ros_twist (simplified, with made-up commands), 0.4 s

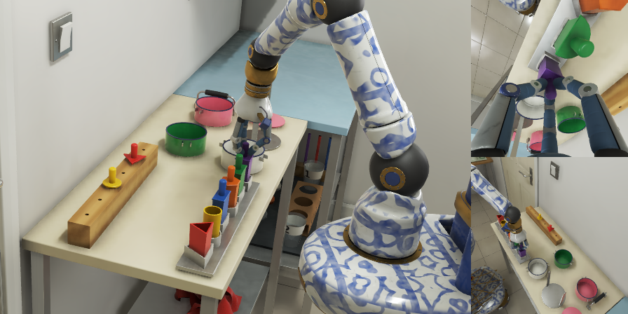R 283 -378 115, 6 -5 -100, 93 -37 7, 9, tips 0 -12 145, 12 8 146, -10 6 145. Base. Camera 612 1194 885, -17 -88 -44, -98 14 10

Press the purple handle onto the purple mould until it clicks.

twist: {linear: {x: -0.001, y: 0.000, z: 0.044}, angular: {x: 0.00, y: 0.00, z: 0.00}}
gripper: {position: 0.000}
thumb: {thumb_x: 0.000, thumb_y: 0.000, thumb_z: 0.000}
index: {index_x: 0.000, index_y: 0.000, index_z: 0.000}
middle: {middle_x: 0.000, middle_y: 0.000, middle_z: 0.000}
cmd_vel: {linear: {x: 0.000, y: 0.000}, angular: {z: 0.000}}
